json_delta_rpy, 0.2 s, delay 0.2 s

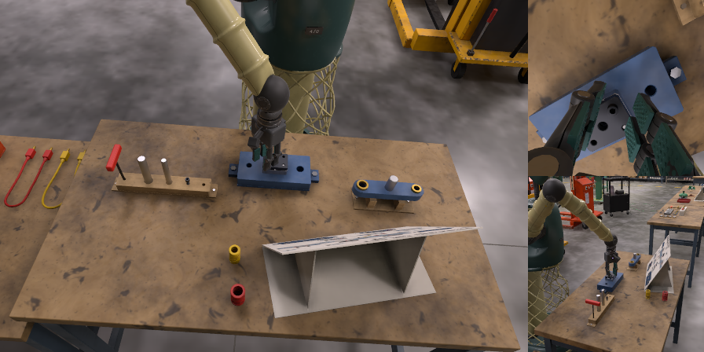R 632 -213 961, 0 0 -100, -83 -56 0, 35. Camera 1292 -349 1744, -60 12 -79, 13 99 6

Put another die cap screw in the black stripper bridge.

{"arm": {"position": {"x": 3.8, "y": -31.7, "z": 3.6}, "rotation": {"roll": -0.1, "pitch": -0.2, "yaw": 19.8}, "grip": 0.39}}
